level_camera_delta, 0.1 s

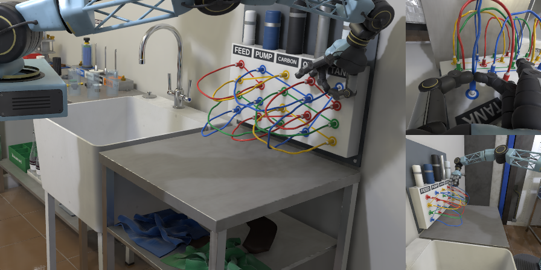R 389 336 1541, -25 89 38, -57 -45 68, 0, tips 0 -13 158, 30 100 175, 0 10 160, -30 95 176. Base. Camera 1436, 1 30 95, 100 -5 0

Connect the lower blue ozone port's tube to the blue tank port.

R503494501495500496500t500520486i500500500m500468475r500500500 B500500500
